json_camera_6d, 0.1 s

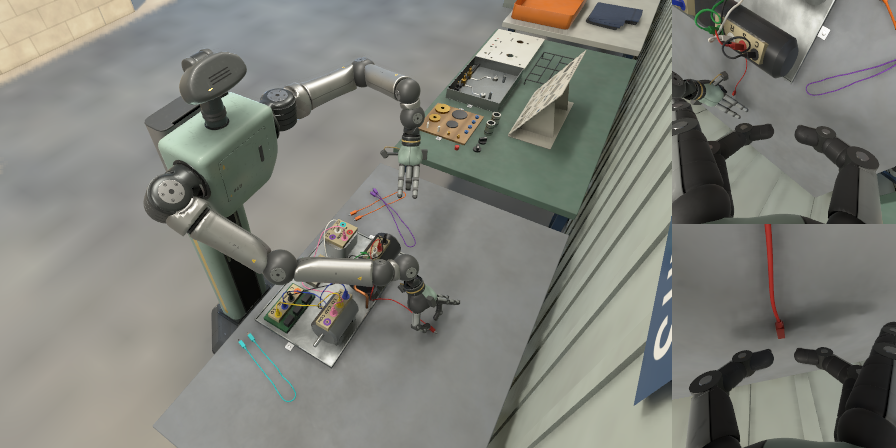R 300 309 1332, 43 79 44, 71 -59 37, 21, tips 0 -20 129, 23 102 129, 0 18 130, -23 101 130. L 240 -117 1422, 1 92 38, 19 -38 91, 21, tips 0 21 129, 23 -101 131, 0 -18 131, -23 -101 130. Base. Camera 1247, -4 -66 -75
{"right": {"position": [0.300, 0.309, 1.332], "rotation": [-0.551, -0.152, 0.821, 0.715, -0.593, 0.370], "gripper": 0.021, "thumb": [0.000, -0.020, 0.129], "index": [0.023, 0.102, 0.129], "middle": [0.000, 0.018, 0.130], "ring": [-0.023, 0.101, 0.130]}, "left": {"position": [0.240, -0.117, 1.422], "rotation": [-0.981, -0.062, 0.183, 0.193, -0.377, 0.906], "gripper": 0.021, "thumb": [0.000, 0.021, 0.129], "index": [0.023, -0.101, 0.131], "middle": [0.000, -0.018, 0.131], "ring": [-0.023, -0.101, 0.130]}, "base": [0.000, 0.000, 0.000]}

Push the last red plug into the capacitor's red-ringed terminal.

{"right": {"position": [0.300, 0.320, 1.344], "rotation": [-0.559, -0.145, 0.816, 0.705, -0.600, 0.377], "gripper": 0.021, "thumb": [0.000, -0.020, 0.129], "index": [0.023, 0.102, 0.129], "middle": [0.000, 0.019, 0.130], "ring": [-0.023, 0.103, 0.129]}, "left": {"position": [0.240, -0.117, 1.422], "rotation": [-0.981, -0.062, 0.183, 0.193, -0.378, 0.906], "gripper": 0.021, "thumb": [0.000, 0.020, 0.129], "index": [0.023, -0.104, 0.128], "middle": [0.000, -0.018, 0.131], "ring": [-0.023, -0.104, 0.128]}, "base": [0.000, 0.000, 0.000]}
